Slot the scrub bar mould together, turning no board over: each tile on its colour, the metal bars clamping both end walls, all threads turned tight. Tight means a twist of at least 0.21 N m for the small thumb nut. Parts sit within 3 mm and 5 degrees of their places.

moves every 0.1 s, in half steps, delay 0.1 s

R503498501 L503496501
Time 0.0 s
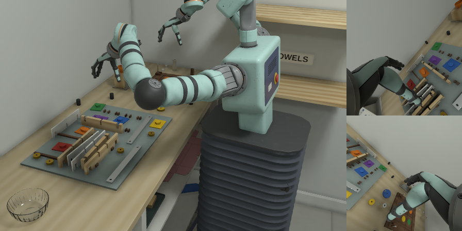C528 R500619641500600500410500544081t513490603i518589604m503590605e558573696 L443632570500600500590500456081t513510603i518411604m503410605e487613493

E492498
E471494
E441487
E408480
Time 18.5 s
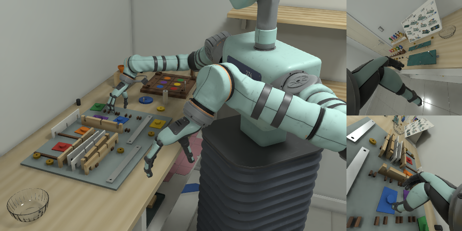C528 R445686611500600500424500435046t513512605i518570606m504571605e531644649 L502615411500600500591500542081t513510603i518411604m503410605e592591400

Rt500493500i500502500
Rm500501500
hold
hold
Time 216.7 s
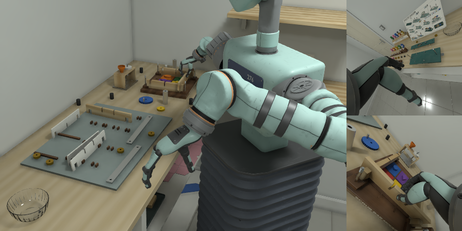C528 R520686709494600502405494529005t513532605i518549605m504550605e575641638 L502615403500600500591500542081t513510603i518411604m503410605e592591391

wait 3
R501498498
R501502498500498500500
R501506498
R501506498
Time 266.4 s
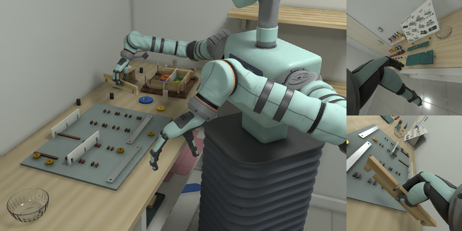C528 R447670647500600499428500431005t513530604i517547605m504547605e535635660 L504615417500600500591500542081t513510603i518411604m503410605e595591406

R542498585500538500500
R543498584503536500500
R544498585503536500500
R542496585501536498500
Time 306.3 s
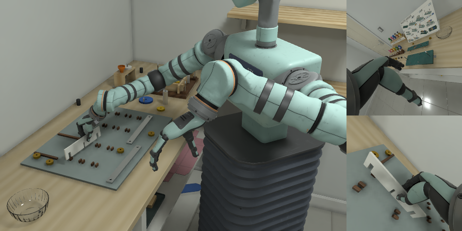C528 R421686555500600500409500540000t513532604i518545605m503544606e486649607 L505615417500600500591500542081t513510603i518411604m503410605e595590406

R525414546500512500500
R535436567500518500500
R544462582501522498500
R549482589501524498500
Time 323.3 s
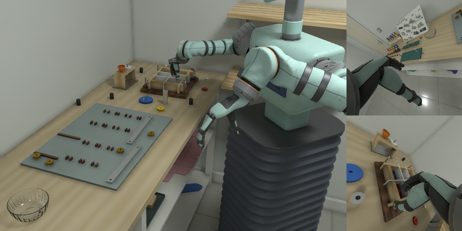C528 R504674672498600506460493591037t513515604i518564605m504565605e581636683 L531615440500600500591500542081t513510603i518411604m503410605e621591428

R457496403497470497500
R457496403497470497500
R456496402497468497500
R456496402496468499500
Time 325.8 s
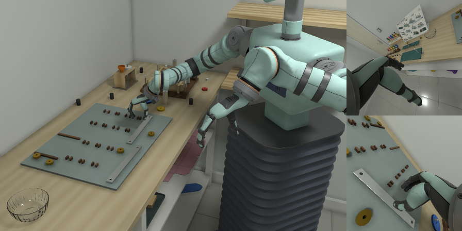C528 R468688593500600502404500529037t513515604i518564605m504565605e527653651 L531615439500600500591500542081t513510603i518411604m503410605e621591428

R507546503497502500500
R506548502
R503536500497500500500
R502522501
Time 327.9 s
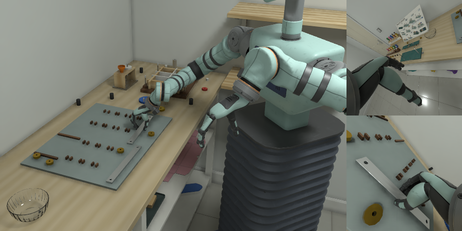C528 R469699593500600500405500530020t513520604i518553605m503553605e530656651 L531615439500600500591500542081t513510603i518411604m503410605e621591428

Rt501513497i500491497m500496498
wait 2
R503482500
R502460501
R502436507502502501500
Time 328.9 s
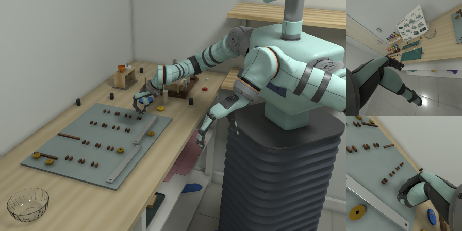C528 R471679602500600500408500538001t514533601i518544603m503549603e530649657 L531615439500600500591500542081t513510603i518411604m503410605e621591428

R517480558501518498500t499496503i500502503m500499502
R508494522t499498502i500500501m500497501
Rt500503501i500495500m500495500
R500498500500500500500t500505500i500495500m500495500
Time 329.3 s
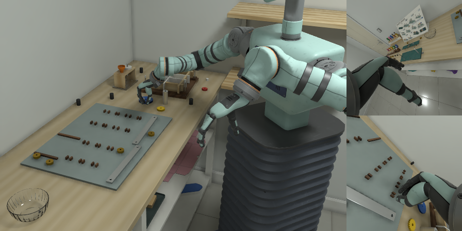C528 R473676609500600500411500545004t513529604i518545605m503547605e532647661 L531615440500600500591500542081t513510603i518411604m503410605e621591428

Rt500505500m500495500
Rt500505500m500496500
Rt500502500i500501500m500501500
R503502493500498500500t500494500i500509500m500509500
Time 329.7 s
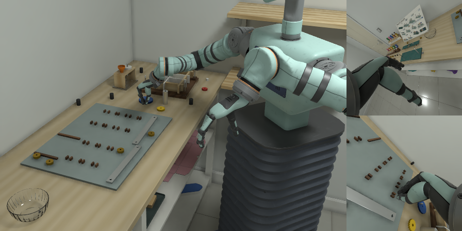C528 R473676609500600500411500545000t513533605i518543606m503543605e533647662 L531615439500600500591500542081t513510603i518411604m503410605e621591428

R505512478500494503500t500488500i501514500m500514500
R505520465500490503500t500483500i500518500m500514500
R506524458500486503500t500485500i500516499m500515500
R505526455502486504500m500510500
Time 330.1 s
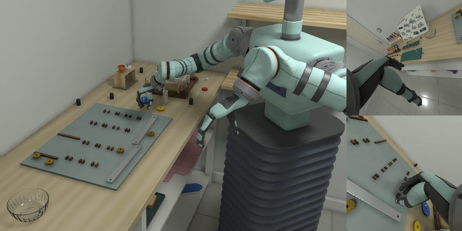C528 R474680603499600500408499540024t513521605i518558606m503557605e532650659 L531615439500600500591500542081t513510603i518411604m503410605e621591428

R508526455502486504500
R506522461500488503500i500502500
R504516470500490503500
R504510483
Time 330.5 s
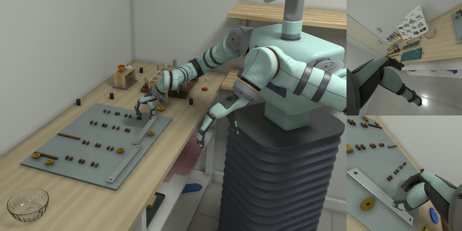C528 R475687593496600502405496530038t513514605i518565605m503565605e531654653 L531615439500600500591500542081t513510603i518411604m503410605e621591428

hold
R503498500
hold
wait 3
R502514501
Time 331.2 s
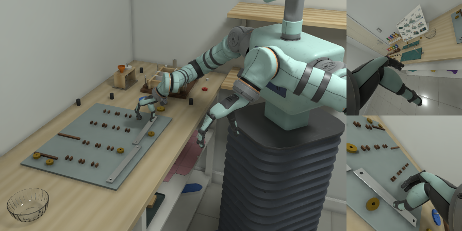C528 R475687592496600501405496529038t513514605i518565605m503565605e531655653 L531615439500600500591500542081t513510603i518411604m503410605e621591428

R503534503
R503544503500498500500
R502544504
R503534503
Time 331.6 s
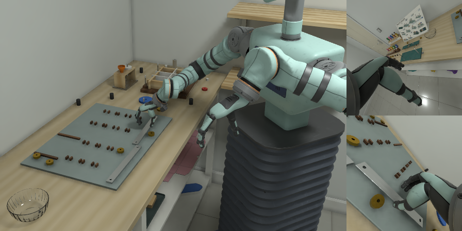C528 R475697593496600501404496529038t513514605i518565605m503565605e533656653 L531615439500600500591500542081t513510603i518411604m503410605e621591428

R502520501
R502508501
hold
hold
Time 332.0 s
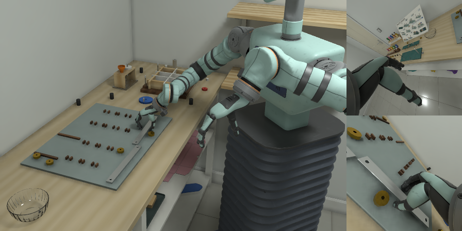C528 R475699593496600501404496529038t512514605i518565605m503565605e533657653 L531615439500600500591500542081t513510603i518411604m503410605e621591428

hold
Rt500506500i500495500m500495500
hold
Ri500495500m500495500
Rt501506500i500495500m500495500
Rt501506500i500495500m500495500
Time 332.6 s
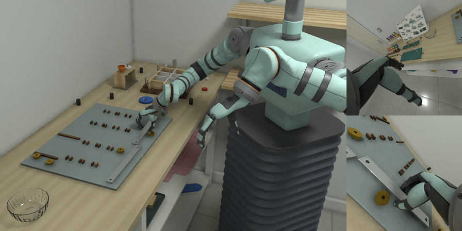C528 R476699592496600501404496528031t512517605i518560605m503560605e533657653 L531615439500600500591500542081t513510603i518411604m503410605e621591428

Ri500495500m500495500
Rt500507500i500495500m500495500
Rt500507499i500495500m500495500
Rt500502499i500497500m500497500
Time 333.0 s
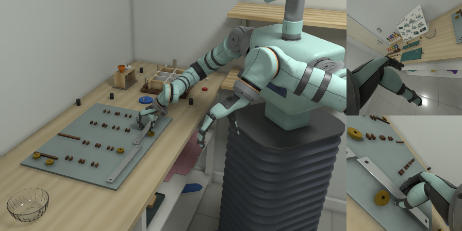C528 R476699592496600501404496528022t512520605i518554605m503554606e533657653 L531615439500600500591500542081t513510603i518411604m503410605e621591428

Rt501507498i500498499m500499499
Rt501512497i499495498m500498498
Rt502516496i499493497m500497498
hold
Rt501514497
hold
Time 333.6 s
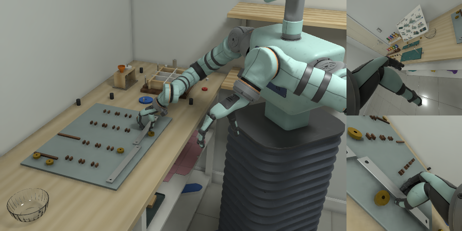C528 R476699592496600501404496528019t513521604i517553605m503553605e533657653 L531615439500600500591500542081t513510603i518411604m503410605e621591428

hold
R500498503
R500494503
R499490502e493494502
R500486500
R502484501
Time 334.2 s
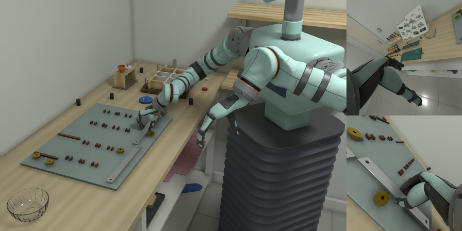C528 R475698593496600501404496529019t513522605i517554605m503554605e533656653 L531615439500600500591500542081t513510603i518411604m503410605e621591428

R502482501
Rt501510497i500495499m501496499
Rt500504499i500498500
Rt499493503i501505503m500501502
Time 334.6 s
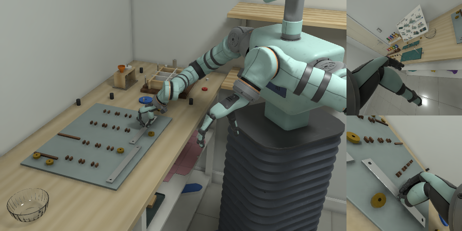C528 R475696593496600501404496529001t514534601i517546603m504550604e532656653 L531615439500600500591500542081t513510603i518411604m503410605e621591428

Rt499496503i501502502m500498501
Rt499498502i501500501m500497501
Rt500503501i500496500m500495500
Rt500504500i500496500m500495500
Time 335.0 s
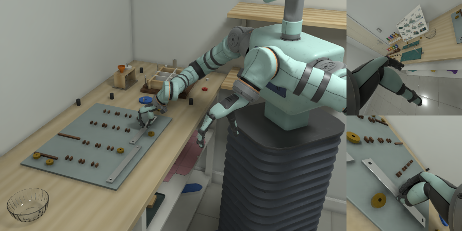C528 R475696593496600501404496529006t513530604i518549605m504548605e532656653 L531615439500600500591500542081t513510603i518411604m503410605e621591428

Rt500505500i500496500m500495500
R499496502500502500500t500495500i500506500m500506500
R493494505498508496500t500488500i500512500m500514500
R491492505497510495500t500482500i500517500m500515500
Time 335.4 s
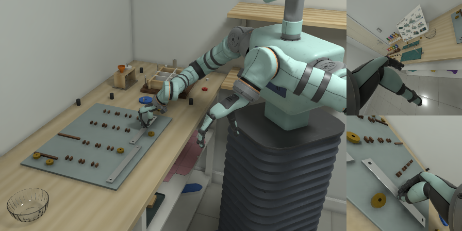C528 R475696593497600501405496530003t513532605i518548605m504547605e532656652 L531615439500600500591500542081t513510603i518411604m503410605e621591428

Rt500485500i500514500m500515500
R500498503500502500500i500509500
R502498501
Rt500498500
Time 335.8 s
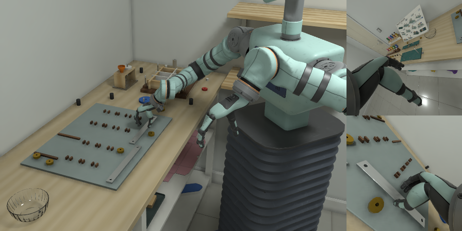C528 R474696593499600500406499534035t513515605i518564605m504564605e532656652 L531615439500600500591500542081t513510603i518411604m503410605e621591428

hold
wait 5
R500498503
hold
hold
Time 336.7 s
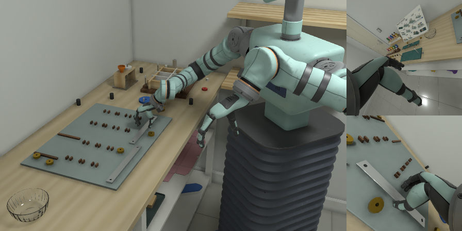C528 R473696593499600500406499534038t512514605i518564605m504565605e532656652 L531615439500600500591500542081t513510603i518411604m503410605e621591428

R502504501
R502510501
R502512501
R502512501500502500500
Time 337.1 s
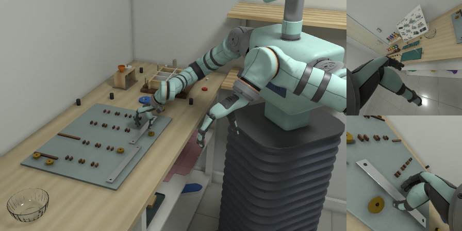C528 R473697593499600500406499534038t512514605i518564605m504565605e532657652 L531615439500600500591500542081t513510603i518411604m503410605e621591428

R502510501
R502510501
hold
hold
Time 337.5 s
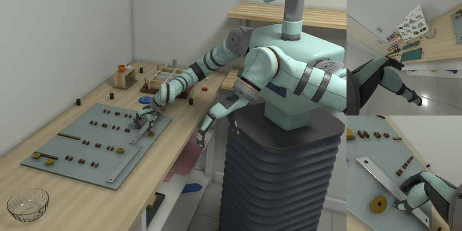C528 R473699593499600500406499535038t512514604i518564605m504565605e532657651 L531615439500600500591500542081t513510603i518411604m503410605e621591428

hold
hold
Rt500505500i500495500m500495500
hold
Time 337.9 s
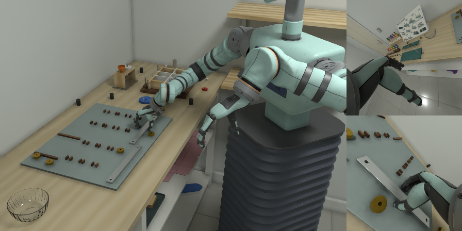C528 R473699593499600500406499534037t512514604i518564605m504565605e532657651 L531615439500600500591500542081t513510603i518411604m503410605e621591428

Ri500495500m500495500
R502506501502500501500t501505500i500495500m500495500
Rt501505500i500495500m500495500
Rt501505500i500495500m500495500
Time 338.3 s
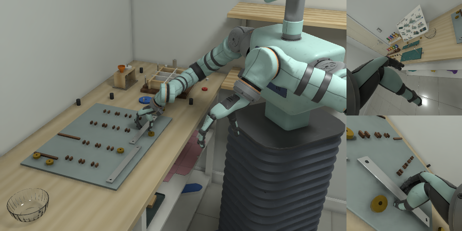C528 R474699593499600500406499534029t512516605i518558605m504558605e532657651 L531615439500600500591500542081t513510603i518411604m503410605e621591428

Rt501506500i500495500m500495500
Ri500495500m500495500
Rt501507500i500495500m500495500
Rt501508500i500495500m500495500
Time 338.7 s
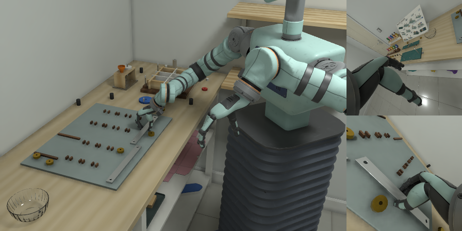C528 R474699593499600500406499534023t512516605i518552605m504552605e532657651 L531615439500600500591500542081t513510603i518411604m503410605e621591428

Rt501504500i500499500m500499500
Rt501510498i499497499m500499499
Rt502515496i499494497m500497498
Rt502519495i499491496m500496497
R499506504i500492497m500496498
Rt502518496i500491497m500495498
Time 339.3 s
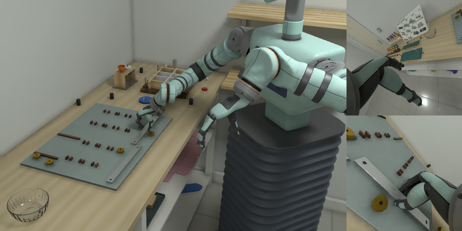C528 R474699593499600500406499534019t512518604i517550605m504551605e532657651 L531615439500600500591500542081t513510603i518411604m503410605e621591428

hold
hold
R500506503500500500500
R500506503500500497500
R499508504498500496500
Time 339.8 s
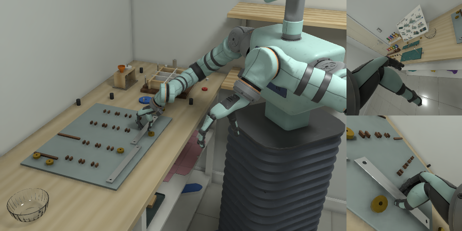C528 R474699593500600500406500534019t512519604i518550605m503551605e532657651 L531615439500600500591500542081t513510603i518411604m503410605e621591428

R499508504498500496500
hold
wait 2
R502504504
R502502504
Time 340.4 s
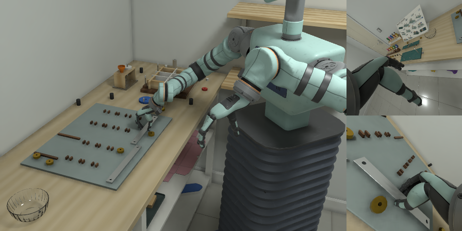C528 R473700593502600499406502534019t512518605i518549605m503550605e532657651 L531615439500600500591500542081t513510603i518411604m503410605e621591428

R502498504
R502496504
R502492501
R502486501
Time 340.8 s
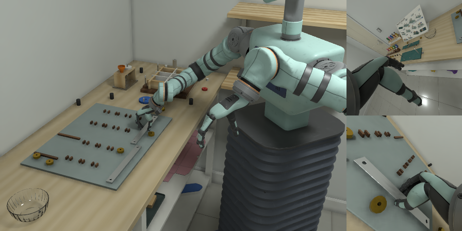C528 R473699594502600499406502534019t512518605i518550605m503550605e532657651 L531615439500600500591500542081t513510603i518411604m503410605e621591428

R502484501
R503486500
R503490500
hold
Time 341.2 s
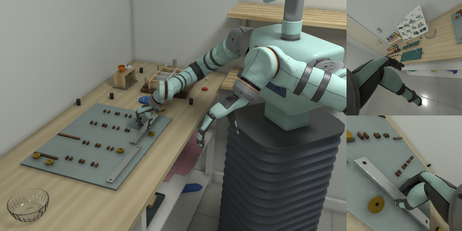C528 R473697593502600499406502534019t512519605i518550605m503551605e532657651 L531615439500600500591500542081t513510603i518411604m503410605e621591428

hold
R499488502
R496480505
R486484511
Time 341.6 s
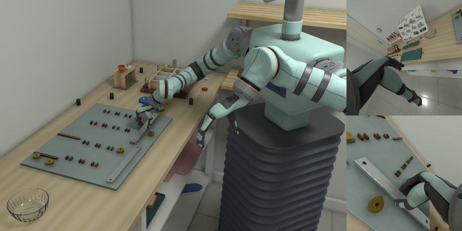C528 R473696594502600499406502534019t512519605i518550605m503551605e531656652 L531615439500600500591500542081t513510603i518411604m503410605e621591428

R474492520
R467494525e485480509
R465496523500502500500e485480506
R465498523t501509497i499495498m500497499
